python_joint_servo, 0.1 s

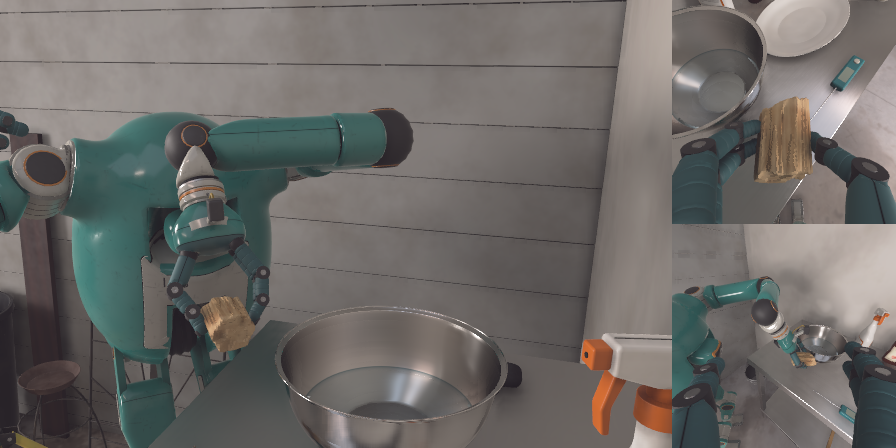R joints 56 71 24 99 -47 94 -121, 394 -271 1270, 14 93 -34, 99 -11 11, 126, tips 0 -75 146, 12 74 147, -12 74 147. L joints 116 32 -73 103 -114 92 -3, 508 -63 1039, 58 -3 -81, -13 -99 -6, 46, tips 0 31 145, 12 -32 146, -12 -32 146. Torso joints 444. Camera 1161 -257 1352, -85 45 -28, 47 88 0
right.servo_j([0.974, 1.232, 0.419, 1.734, -0.820, 1.635, -2.109])
right.gripper.move(0.126)
right.move_thumb(0.000, -0.075, 0.146)
right.move_index(0.012, 0.074, 0.147)
right.move_middle(-0.012, 0.074, 0.147)
left.servo_j([2.029, 0.560, -1.280, 1.805, -1.985, 1.609, -0.045])
left.gripper.move(0.046)
left.move_thumb(0.000, 0.031, 0.145)
left.move_index(0.012, -0.032, 0.146)
left.move_middle(-0.012, -0.032, 0.146)
torso.move(0.444)

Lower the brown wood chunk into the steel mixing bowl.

left.servo_j([2.044, 0.647, -1.245, 1.757, -1.942, 1.588, -0.174])
left.gripper.move(0.031)
left.move_thumb(0.000, 0.022, 0.143)
left.move_index(0.012, -0.023, 0.145)
left.move_middle(-0.012, -0.023, 0.145)
